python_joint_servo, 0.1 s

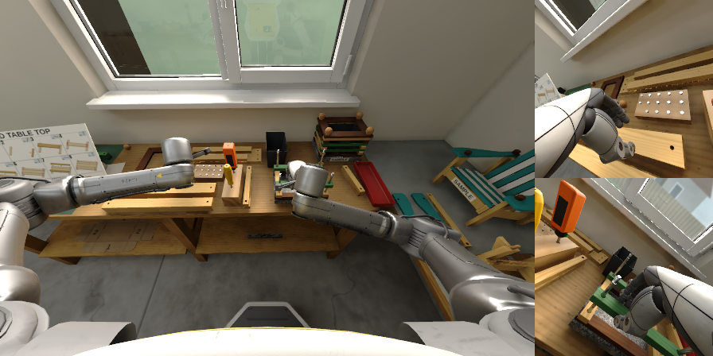R joints 36 36 -59 124 5 -90 72, 582 -95 128, 17 -1 -99, 98 5 17, 19, tips 16 33 134, 25 67 135, 6 67 135, -11 67 131. L joints 49 61 -68 117 32 -90 108, 624 318 123, 0 0 -100, -77 -63 0, 35, tips 14 -25 134, 25 -76 135, 7 -76 135, -11 -77 132. Torso joints 734. Base. Head 0 49. Camera 134 1 669, 66 0 -75, 0 -100 0
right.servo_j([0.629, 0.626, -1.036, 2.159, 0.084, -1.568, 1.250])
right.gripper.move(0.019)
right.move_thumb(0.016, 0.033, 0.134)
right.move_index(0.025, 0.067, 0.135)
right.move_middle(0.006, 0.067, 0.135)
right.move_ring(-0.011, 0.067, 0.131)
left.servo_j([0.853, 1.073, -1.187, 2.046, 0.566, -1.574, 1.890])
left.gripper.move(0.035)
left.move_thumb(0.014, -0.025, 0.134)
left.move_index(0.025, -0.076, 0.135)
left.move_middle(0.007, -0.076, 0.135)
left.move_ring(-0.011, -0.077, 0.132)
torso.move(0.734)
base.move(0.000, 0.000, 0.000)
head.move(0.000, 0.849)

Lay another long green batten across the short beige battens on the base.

right.servo_j([0.573, 0.618, -1.084, 2.095, -0.020, -1.472, 1.283])
right.gripper.move(0.004)
right.move_thumb(0.015, 0.063, 0.122)
right.move_index(0.023, 0.052, 0.129)
right.move_middle(0.006, 0.060, 0.131)
right.move_ring(-0.011, 0.063, 0.129)
left.servo_j([0.853, 1.074, -1.187, 2.047, 0.566, -1.575, 1.890])
left.move_thumb(0.015, -0.025, 0.134)
left.move_ring(-0.012, -0.078, 0.132)
